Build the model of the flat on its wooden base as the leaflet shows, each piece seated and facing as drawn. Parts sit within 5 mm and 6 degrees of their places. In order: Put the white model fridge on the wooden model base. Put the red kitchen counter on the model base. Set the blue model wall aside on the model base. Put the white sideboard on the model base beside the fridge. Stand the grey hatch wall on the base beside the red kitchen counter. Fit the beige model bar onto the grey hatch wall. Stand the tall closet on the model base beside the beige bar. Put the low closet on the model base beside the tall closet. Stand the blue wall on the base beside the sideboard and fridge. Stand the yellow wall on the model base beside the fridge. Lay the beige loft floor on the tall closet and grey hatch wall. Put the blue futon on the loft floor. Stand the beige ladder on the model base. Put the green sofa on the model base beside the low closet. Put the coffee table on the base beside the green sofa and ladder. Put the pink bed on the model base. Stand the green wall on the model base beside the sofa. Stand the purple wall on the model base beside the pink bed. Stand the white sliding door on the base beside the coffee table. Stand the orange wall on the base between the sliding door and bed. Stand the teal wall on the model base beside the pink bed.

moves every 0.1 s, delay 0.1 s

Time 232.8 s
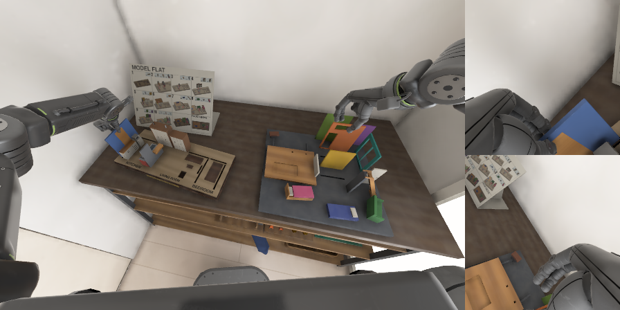C552 R571573334500600500477500597029t513519605i520560605m506560605r492534556l482533550e627543256 L381622379499600507593503463000t513467604i520454605m505454605r491465547l482465543e400552295

L500505498
L500504498
L500504498499499501500
L501505502496499502500
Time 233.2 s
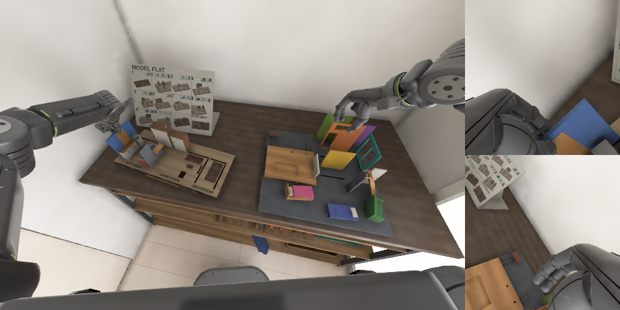C552 R571573334500600500477500597029t513519605i520560605m506560605r492534556l482533550e627543256 L381624378499600507593503463000t513467604i520454605m505454605r491465547l482465543e400553295

L502507505494500502500
L503508505494500502500
L502508503
hold
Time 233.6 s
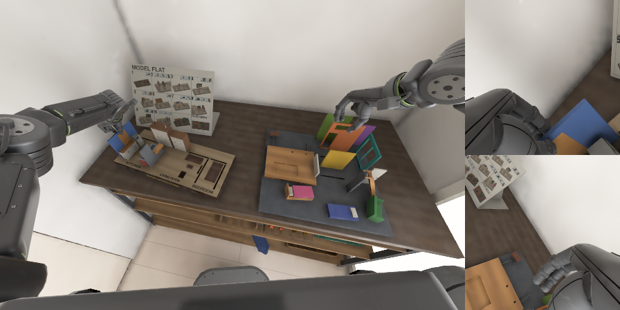C552 R571573334500600500477500597029t513519605i520560605m506560605r492534556l482533550e627543256 L382626380497600501593503463000t513467604i520454605m505454605r491465547l482465543e405556298

hold
L500501499
hold
hold
